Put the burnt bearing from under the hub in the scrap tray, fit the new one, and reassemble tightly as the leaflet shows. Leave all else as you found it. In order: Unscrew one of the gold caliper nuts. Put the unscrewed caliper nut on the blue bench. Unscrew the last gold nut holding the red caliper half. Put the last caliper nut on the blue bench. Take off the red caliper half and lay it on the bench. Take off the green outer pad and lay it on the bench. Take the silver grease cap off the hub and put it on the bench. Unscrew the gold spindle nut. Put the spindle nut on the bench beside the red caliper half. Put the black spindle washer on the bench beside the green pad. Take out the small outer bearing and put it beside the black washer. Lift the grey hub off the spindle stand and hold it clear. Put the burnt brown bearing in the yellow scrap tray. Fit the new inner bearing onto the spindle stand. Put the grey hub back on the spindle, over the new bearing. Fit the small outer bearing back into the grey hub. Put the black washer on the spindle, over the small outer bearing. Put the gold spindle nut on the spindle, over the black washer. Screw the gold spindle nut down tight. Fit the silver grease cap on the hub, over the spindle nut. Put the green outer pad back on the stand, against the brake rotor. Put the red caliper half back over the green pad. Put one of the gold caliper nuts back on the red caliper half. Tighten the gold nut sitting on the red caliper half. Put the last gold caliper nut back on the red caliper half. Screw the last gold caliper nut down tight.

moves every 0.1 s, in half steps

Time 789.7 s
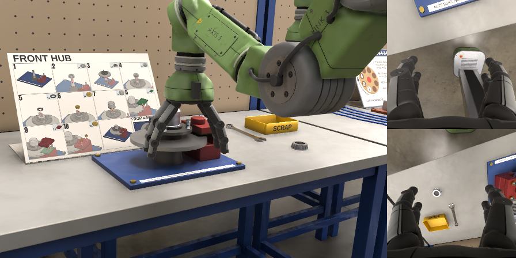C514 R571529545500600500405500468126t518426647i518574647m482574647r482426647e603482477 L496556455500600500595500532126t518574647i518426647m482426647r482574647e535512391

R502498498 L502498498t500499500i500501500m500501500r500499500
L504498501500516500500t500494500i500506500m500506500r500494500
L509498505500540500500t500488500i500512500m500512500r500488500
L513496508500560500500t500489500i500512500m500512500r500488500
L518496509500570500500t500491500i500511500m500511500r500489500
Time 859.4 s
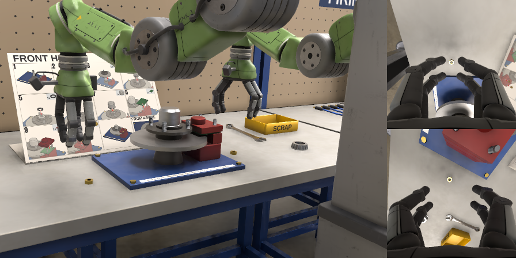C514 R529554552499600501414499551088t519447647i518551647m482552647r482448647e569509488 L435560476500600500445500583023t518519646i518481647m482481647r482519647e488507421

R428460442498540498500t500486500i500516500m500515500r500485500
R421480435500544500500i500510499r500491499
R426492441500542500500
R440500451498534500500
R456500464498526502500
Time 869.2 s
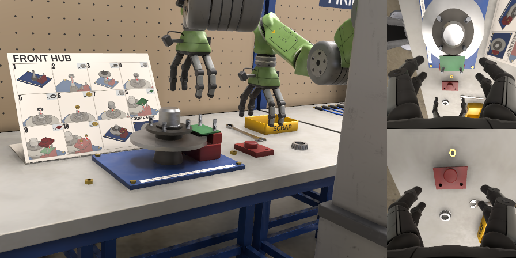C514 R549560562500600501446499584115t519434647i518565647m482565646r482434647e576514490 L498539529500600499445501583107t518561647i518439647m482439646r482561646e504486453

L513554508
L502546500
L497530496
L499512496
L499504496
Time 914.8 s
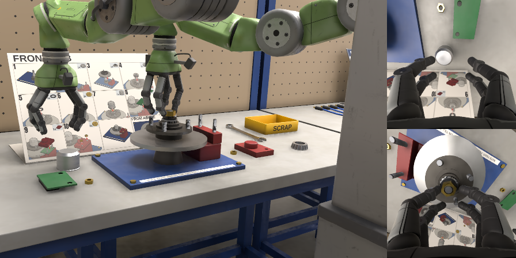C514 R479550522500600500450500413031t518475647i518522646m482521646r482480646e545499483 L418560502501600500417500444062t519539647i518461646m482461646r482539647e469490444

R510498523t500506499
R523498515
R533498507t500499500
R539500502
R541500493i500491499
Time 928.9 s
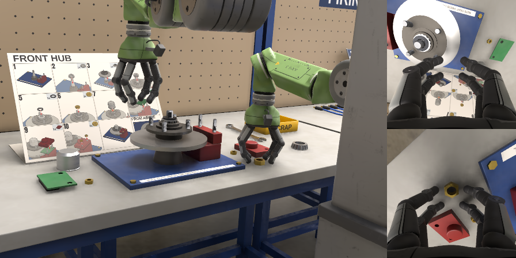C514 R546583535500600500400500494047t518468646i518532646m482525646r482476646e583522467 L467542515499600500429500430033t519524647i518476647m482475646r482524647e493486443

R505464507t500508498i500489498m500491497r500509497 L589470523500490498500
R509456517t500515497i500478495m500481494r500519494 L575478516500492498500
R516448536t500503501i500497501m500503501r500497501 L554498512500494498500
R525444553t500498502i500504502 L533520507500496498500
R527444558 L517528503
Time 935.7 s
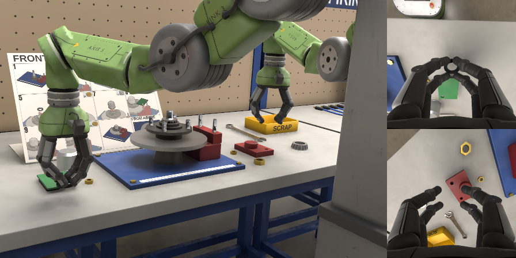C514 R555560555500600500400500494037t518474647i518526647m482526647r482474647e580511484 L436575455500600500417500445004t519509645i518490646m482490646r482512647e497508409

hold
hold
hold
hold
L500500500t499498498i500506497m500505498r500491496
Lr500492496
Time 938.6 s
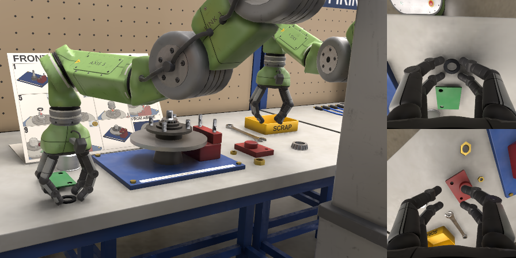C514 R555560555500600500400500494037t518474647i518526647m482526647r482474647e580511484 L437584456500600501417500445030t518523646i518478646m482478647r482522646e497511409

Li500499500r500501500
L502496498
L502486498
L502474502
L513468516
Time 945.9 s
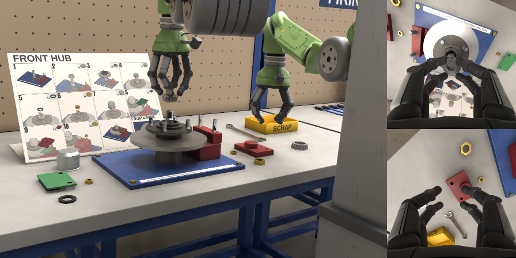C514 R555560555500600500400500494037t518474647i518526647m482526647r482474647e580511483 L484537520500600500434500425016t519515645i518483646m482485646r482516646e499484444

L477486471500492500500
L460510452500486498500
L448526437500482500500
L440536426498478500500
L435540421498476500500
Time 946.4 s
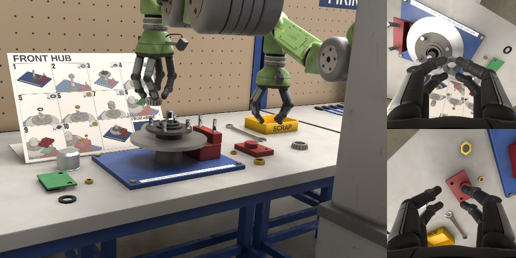C514 R555560555500600500400500494037t518474647i518526647m482526647r482474647e580511483 L473540507500600500445500417016t519515645i518483646m482485646r482516646e497487434

L433540421500476500500
L435540421500476500500
L435540423500476500500
L435540421498476502500
L435540421498478502500
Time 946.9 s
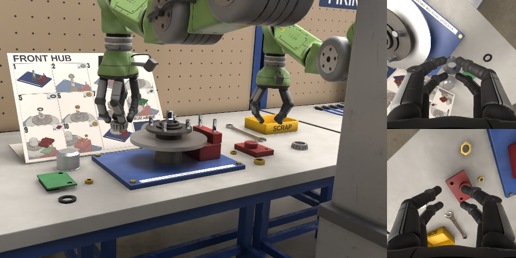C514 R555560555500600500400500494037t518474647i518526647m482526647r482474647e580511484 L455551487501600500465501406016t519515645i518483646m482485646r482516646e496493421

L435540421498478500500
L435540423500476500500
L437540423500476502500
L435538421498476502500
L437540421498476500500
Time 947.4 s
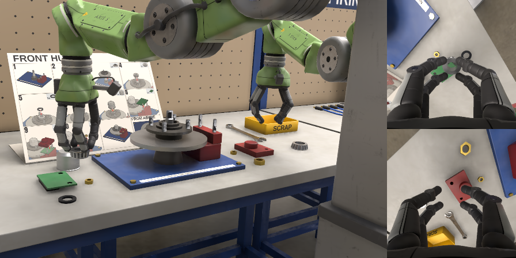C514 R555560555500600500400500494037t518474647i518526647m482526647r482474647e580511484 L438562466501600500485500401016t519515645i518483646m482485646r482516646e494498413

L438538427500478502500
L443534432500480502500
L453528443498482502500
L462522453498486502500
L475514470500490502500
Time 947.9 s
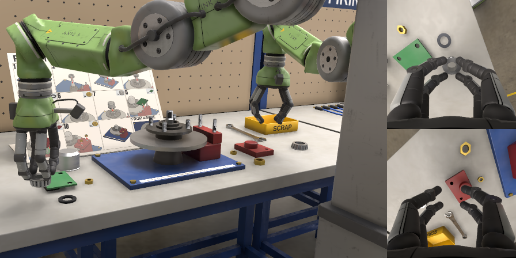C514 R554560555500600500400500494037t518474647i518526647m482526647r482474647e580511484 L424571449501600500503500400016t519515645i518483646m482485646r482516646e490501411

L485508480500494502500
L494502489
hold
hold
hold
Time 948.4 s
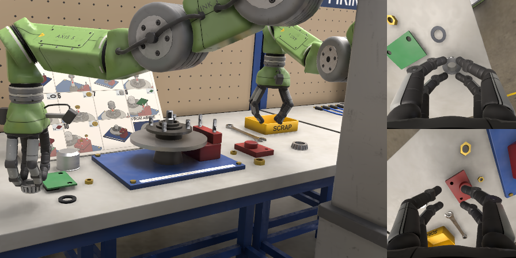C514 R555560555500600500400500494037t518474647i518526647m482526647r482474647e580511483 L422572447500600500506500400016t519515645i518483646m482485646r482516646e490502411

hold
hold
L502500502
hold
L502498500
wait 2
L500510498500498500500
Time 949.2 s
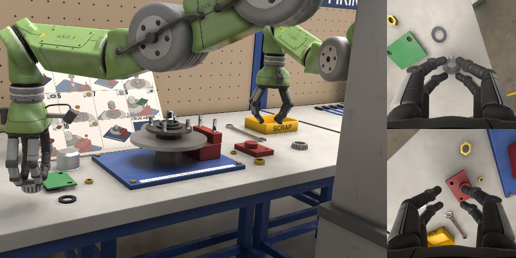C514 R555560555500600500400500494037t518474647i518526647m482526647r482474647e580511484 L422572447500600500506500400016t519515645i518483646m482485646r482516646e490502411

L500522498
L500530500
L502534500
L502528498
L502518498
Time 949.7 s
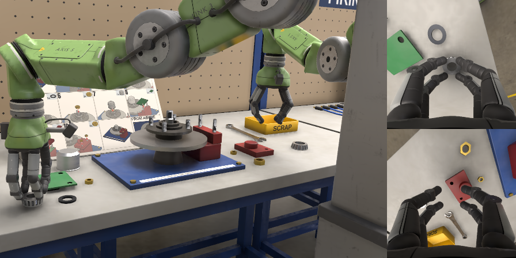C514 R554560555500600500400500494037t518474647i518526647m482526647r482474647e580511484 L422580447501600500506500400016t519515645i518483646m482485646r482516646e489504411

hold
L502500500
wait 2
L502502498t500490496i500518493
Lt500496498i500511496m500509496r500489496
Lt499506500i500497499m500495499r500503499
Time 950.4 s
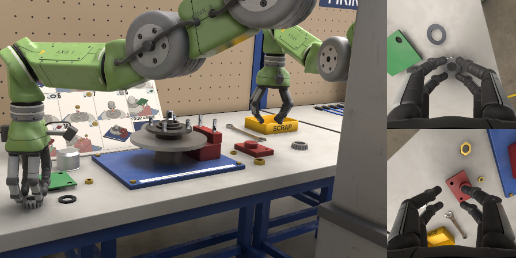C514 R555560555500600500400500494037t518474647i518526647m482526647r482474647e580511484 L422581447500600500506500400016t519515645i518483646m482485646r482516646e488505411

Lt499514502i500488501m500486501r500512501
Lt499515502i500486501m500483501r500514501
Lt500513501i500487501m500487501r500512501
Lt500504500i500495500m500494500
Lm500499500r500502500
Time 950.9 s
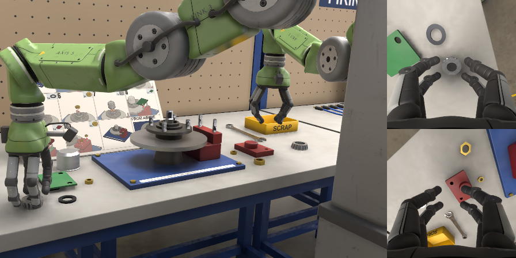C514 R555560555500600500400500494037t518474647i518526647m482526647r482474647e580511484 L422581447500600500506500400046t518532647i518470646m482470646r482530647e489505411

L502496500t500498500
L502482500
L500468498
L500466498
L502472498
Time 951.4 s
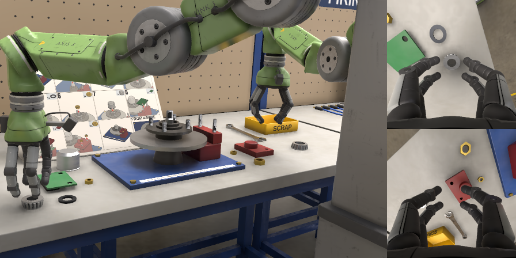C514 R555560555500600500400500494037t518474647i518526647m482526647r482474647e580511484 L422575447500600500506500400045t518530647i518470646m482470646r482530647e489503411

L502482500
hold
hold
hold
L502484498t500506500i500494500m500494500r500505500
L502466500t500512500i500489500m500488500r500511500
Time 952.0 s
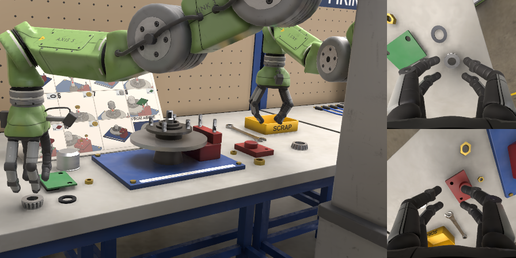C514 R554560555500600500400500494037t518474647i518526647m482526647r482474647e580511484 L422573447500600500506500400046t518531647i518469646m482469646r482531647e489502411

L509440509500504500500t500516500i500484500m500484500r500516500
L522424521500510500500t500517500i500482500m500482500r500518500e507480503
L539428542500518500500t500518500i500481500m500481500r500519500e511488506
L556444562500526500500t500518500i500481500m500481500r500519500e512500512
L569458576498532498500t500518500i500481500m500481500r500519500e513500516
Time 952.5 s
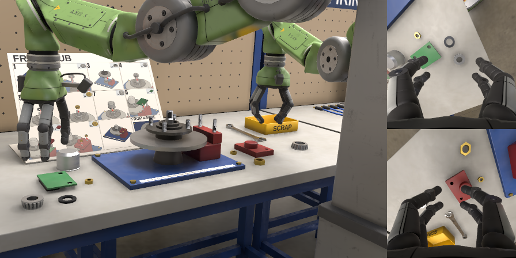C514 R555560555500600500400500494037t518474647i518526647m482526647r482474647e580511484 L429557456499600500494500400099t518558647i518443647m482443647r482557647e493499412

L574468582500534498500t500513501i500483500m500483500r500517500e509494521
Re500496502 L574472584500536498500t500510500e506500523
L574472582500536498500e504498528
L574472582502534498500i500499500m500499500r500501500e503492532
L576472583502534498500e502484536
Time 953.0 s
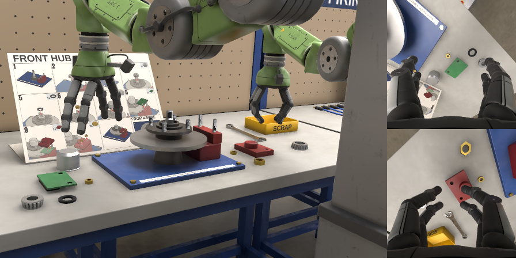C514 R555560555500600500400500494037t518474647i518526647m482526647r482474647e580511483 L448549478499600499463499407126t518574647i518426647m482426647r482574647e495498418

L576472583502536498500e501484542
L574470582500536498500e502484548
L574470582500534500500
L572470582502534500500
L571472580502534498500
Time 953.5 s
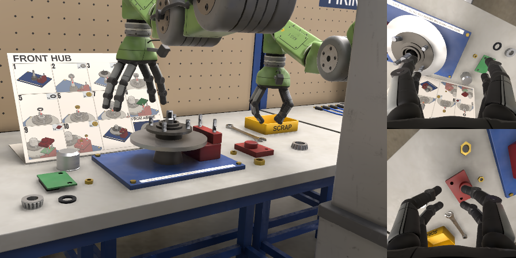C514 R555560555500600500400500494037t518474647i518526647m482526647r482474647e580511483 L467541501499600499436499423126t518574647i518426647m482426647r482574647e496493431

L571472578502534498500
L566476571502530500500
L554482560502526500500
L539504542502520498500
L524522527502512498500
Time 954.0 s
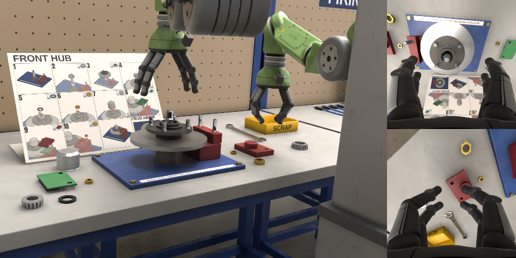C514 R555560555500600500400500494037t518474647i518526647m482526647r482474647e580511483 L483537519500600499418499443126t518574647i518426647m482426647r482574647e499488445

L512528510
L502522500
L499514496502500500500
hold
hold
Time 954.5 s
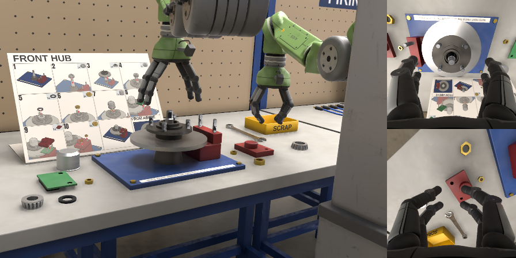C514 R555560555500600500400500494037t518474647i518526647m482526647r482474647e580511483 L484542520500600499417500444126t518574647i518426647m482426647r482574647e499490446

hold
hold
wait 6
L499500494
hold
L499498496
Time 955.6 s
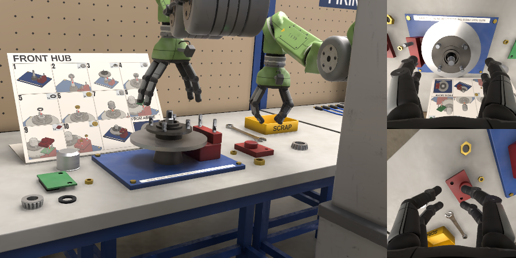C514 R555560555500600500400500494037t518474647i518526647m482526647r482474647e580511483 L484543520500600499417500444126t518574647i518426647m482426647r482574647e499491445

hold
hold
L500510498502502500500
L500524498
L499540496
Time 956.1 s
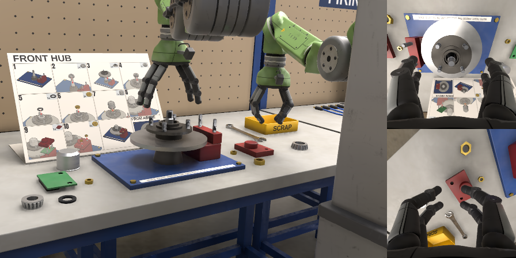C514 R555560555500600500400500494037t518474647i518526647m482526647r482474647e580511483 L484545520500600500416500445126t518574647i518426647m482426647r482574647e499492445

L499552496
L500560498
L500558498
L500552498
L501542496
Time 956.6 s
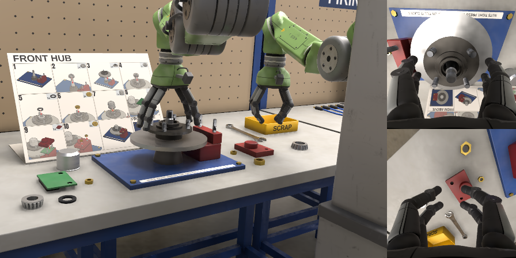C514 R555560555500600500400500494037t518474647i518526647m482526647r482474647e580511483 L484560520500600500417500445126t518574647i518426647m482426647r482574647e499498445

L501530496
L499518496
L500508498
hold
hold
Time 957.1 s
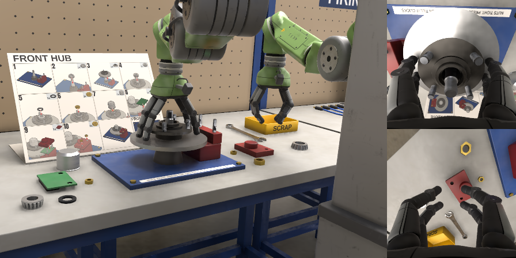C514 R555560555500600500400500494037t518474647i518526647m482526647r482474647e580511483 L484565520500600500416500445126t518574647i518426647m482426647r482574647e499500444

hold
Lt500495500i500506500m500506500r500494500
Lt500489500i500511500m500511500r500489500
Lt500489500i500511500m500511500r500489500
Lt500491499i500510499m500510499r500490499
Lt500494499i500510499m500510499r500490499
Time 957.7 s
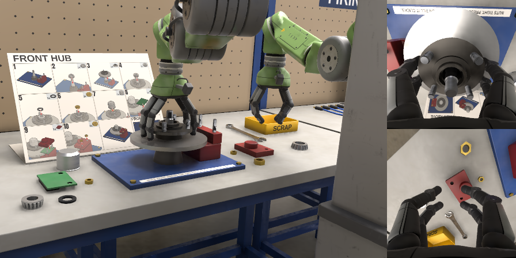C514 R555560555500600500400500494037t518474647i518526647m482526647r482474647e580511483 L484565520500600500417500445107t518561647i518439646m482439647r482561647e499500444

Lt501500500i500501500m500499500r500501500
Lt500487503i500527502m500527502r500474502
Lt500466502i500554495m500555495r500446495
Lt500449496i500573481m500573481r500427481
Lt500450495
Li500570481m500570481
hold
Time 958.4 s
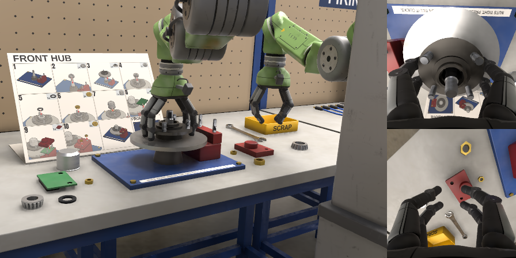C514 R555560555500600500400500494037t518474647i518526647m482526647r482474647e580511483 L484565520500600500416500445102t519560647i518442647m482443647r482557647e499500444

Lr500430481
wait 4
L499494496
hold
hold
Rt500495500i500505500m500506500r500494500 L499480496
Rt500489500i500511500m500511500r500489500 L499460496
Ri500510500 L500428498
